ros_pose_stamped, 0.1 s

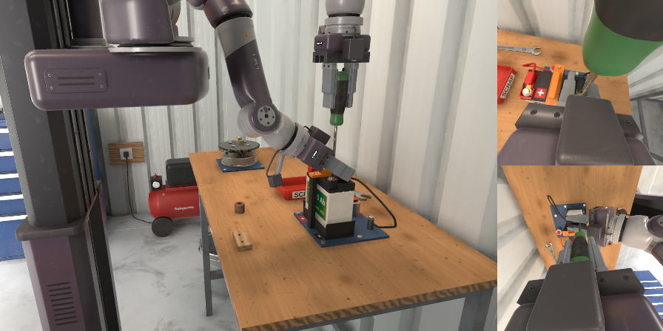R 398 -106 302, -1 -1 -100, -99 -12 1, 30. L 423 -104 155, 84 0 -54, 0 -100 -1, 21. Base. Camera 63 -733 395, 23 92 -31, 97 -24 -1
right_pose: {position: {x: 0.3981, y: -0.1059, z: 0.3024}, orientation: {x: 0.749, y: -0.663, z: -0.001, w: 0.005}}
right_gripper: {position: 0.0298}
left_pose: {position: {x: 0.4229, y: -0.1044, z: 0.1550}, orientation: {x: -0.878, y: 0.003, z: -0.479, w: 0.004}}
left_gripper: {position: 0.0212}
base: {forward: 0.0000, left: 0.0000, turn_left: 0.000}

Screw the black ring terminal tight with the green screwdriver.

right_pose: {position: {x: 0.3974, y: -0.1053, z: 0.3036}, orientation: {x: 0.895, y: -0.447, z: -0.001, w: 0.005}}
right_gripper: {position: 0.0000}
left_pose: {position: {x: 0.4223, y: -0.1043, z: 0.1552}, orientation: {x: -0.877, y: 0.003, z: -0.480, w: 0.003}}
base: {forward: -0.0001, left: 0.0002, turn_left: 0.000}
